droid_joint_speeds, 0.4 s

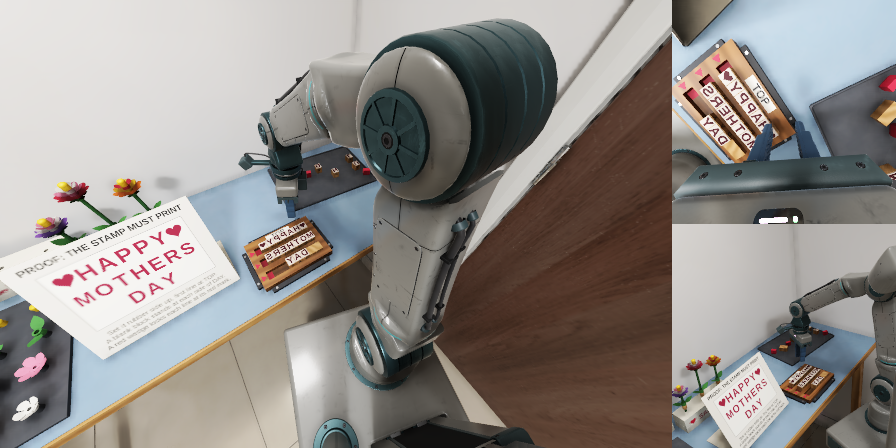R joints -5 4 13 118 3 57 -64, 424 128 78, 0 7 -100, 98 -18 -1, 32. Torso joints 327. Camera -5 129 532, 59 -18 -79, -28 -96 0

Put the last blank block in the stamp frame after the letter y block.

[-0.02, 0.63, -0.22, -0.87, -0.17, 0.27, 0.91, 0.71, 0.000]
